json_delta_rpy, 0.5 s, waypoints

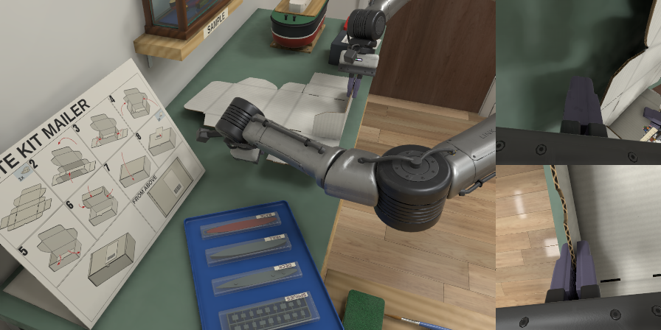R 461 125 878, -12 39 -91, 96 27 -1, 3. L 554 450 859, 16 -56 -81, 23 -78 58, 0. Base. Camera 158 1059 1451, 42 -62 -66, -82 -57 0

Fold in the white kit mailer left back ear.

{"right": {"position": {"x": -1.7, "y": 3.5, "z": -7.8}, "rotation": {"roll": -2.5, "pitch": -0.2, "yaw": 0.0}, "grip": 0.04}, "left": {"position": {"x": 12.6, "y": -43.0, "z": 12.3}, "rotation": {"roll": 7.1, "pitch": 2.1, "yaw": -0.3}}, "base": {"forward": -0.4, "left": -0.1, "turn_left": 0.0}}
